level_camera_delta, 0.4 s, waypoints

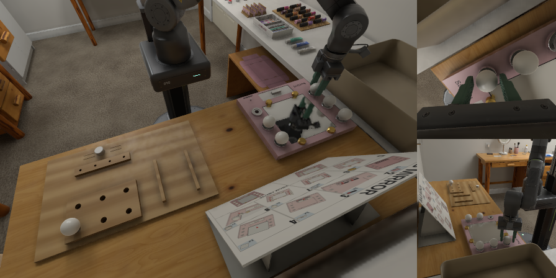R 388 492 589, -1 100 0, -2 0 -100, 48. Base. Camera 553, -2 81 59, 100 3 0

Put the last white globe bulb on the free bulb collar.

R491439493499496500500 B500500500
